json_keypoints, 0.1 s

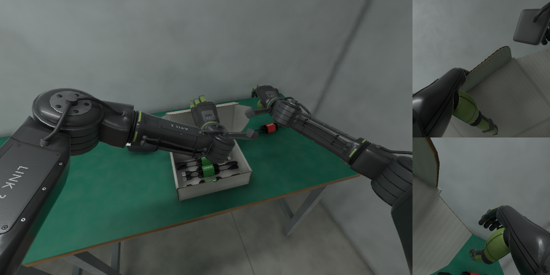R 734 -238 197, 59 3 -81, 81 5 59, 56, tips 15 11 124, 21 82 125, 4 83 125, -13 83 122, -27 85 109. L 619 -32 221, 65 11 -75, -75 -11 -66, 96, tips 15 12 123, 21 -106 124, 4 -106 125, -13 -107 122, -28 -105 102. Base. Head -3 44. Camera 102 -7 634, 71 -4 -70, -5 -100 0
{"right": {"points": [663.3, -242.1, 294.1, 703.3, -240.0, 174.7, 764.7, -236.4, 219.7], "thumb": [14.9, 11.2, 124.4], "index": [21.0, 82.0, 125.3], "middle": [3.9, 82.8, 125.2], "ring": [-12.5, 83.1, 121.7], "little": [-27.2, 85.2, 109.0]}, "left": {"points": [540.8, -45.2, 311.0, 575.5, -38.9, 182.5, 661.9, -25.9, 258.7], "thumb": [15.1, 12.5, 122.9], "index": [21.1, -105.6, 124.3], "middle": [4.0, -105.9, 125.4], "ring": [-12.9, -106.7, 121.9], "little": [-28.2, -104.7, 102.0]}, "base": [0.0, 0.0, 0.000], "head": [-0.051, 0.774]}

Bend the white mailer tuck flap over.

{"right": {"points": [665.2, -241.9, 292.4, 705.1, -239.9, 172.9, 766.7, -236.3, 218.0], "thumb": [15.0, 11.0, 124.4], "index": [21.0, 81.5, 125.2], "middle": [3.8, 82.7, 125.1], "little": [-27.2, 85.5, 109.0]}, "left": {"points": [536.5, -44.4, 281.1, 591.8, -36.8, 160.1, 664.5, -24.6, 249.6], "thumb": [15.1, 12.6, 123.3], "index": [21.1, -104.8, 124.4], "middle": [4.0, -106.1, 125.4], "little": [-27.8, -104.6, 102.1]}, "base": [0.2, 0.0, 0.001]}
